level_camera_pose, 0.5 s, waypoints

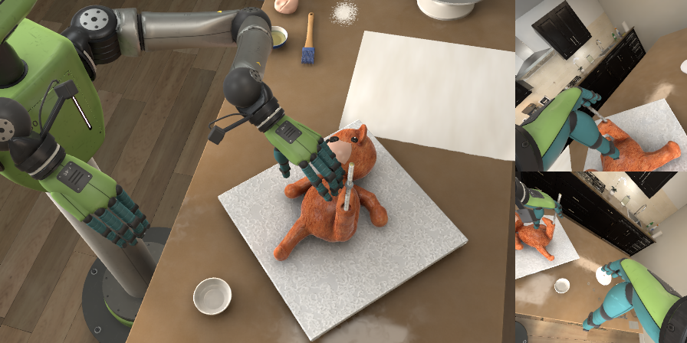R -294 762 414, 0 100 0, 88 0 -48, 96, tips 15 -12 123, 21 106 124, 4 106 125, -13 107 122, -28 104 102. L 25 909 541, 25 94 -23, -69 34 64, 96, tips 15 12 123, 21 -105 125, 4 -106 126, -13 -106 121, -28 -104 102. Camera 1183, -7 84 53, 100 8 0
R427690353500600500588500452096t500500500i500500500m500500500r500500500l500500500 L506727385525594477431534564096t500500500i500500500m500500500r500500500l500500500

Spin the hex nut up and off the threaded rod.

R427690354500600500588500452096 L513727392525594477431534564096i500499499m499499499r500499500
